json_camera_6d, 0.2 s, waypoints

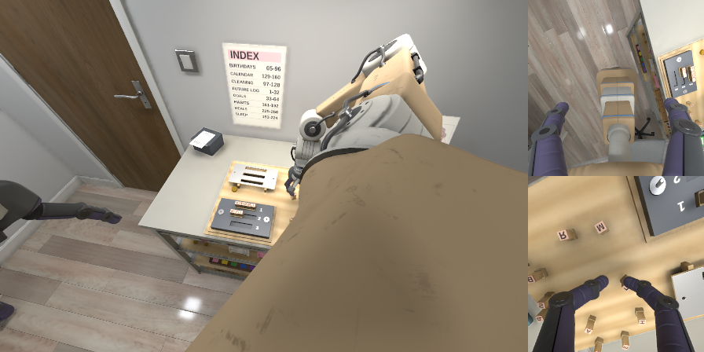R 125 75 735, 0 65 76, -82 -43 37, 20, tips 0 -18 146, 0 18 146. L -289 118 277, 0 64 77, 50 -66 56, 126, tips 0 75 146, 0 -74 147. Base. Head -60 50. Camera 697, 0 -64 -77
{"right": {"position": [0.125, 0.075, 0.735], "rotation": [-0.567, 0.626, -0.536, -0.824, -0.433, 0.365], "gripper": 0.020, "thumb": [0.000, -0.018, 0.146], "index": [0.000, 0.018, 0.146]}, "left": {"position": [-0.289, 0.118, 0.277], "rotation": [-0.866, -0.383, 0.322, 0.500, -0.663, 0.557], "gripper": 0.126, "thumb": [0.000, 0.075, 0.146], "index": [0.000, -0.074, 0.147]}, "base": [0.000, 0.000, 0.000], "head": [-1.047, 0.871]}

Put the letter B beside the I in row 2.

{"right": {"position": [0.173, 0.089, 0.727], "rotation": [-0.877, 0.363, -0.314, -0.480, -0.668, 0.568], "gripper": 0.020, "thumb": [0.000, -0.018, 0.146], "index": [0.000, 0.018, 0.146]}, "left": {"position": [-0.289, 0.118, 0.277], "rotation": [-0.866, -0.383, 0.322, 0.500, -0.663, 0.557], "gripper": 0.126, "thumb": [0.000, 0.075, 0.146], "index": [0.000, -0.074, 0.147]}, "base": [0.000, 0.000, 0.000], "head": [-1.045, 0.871]}
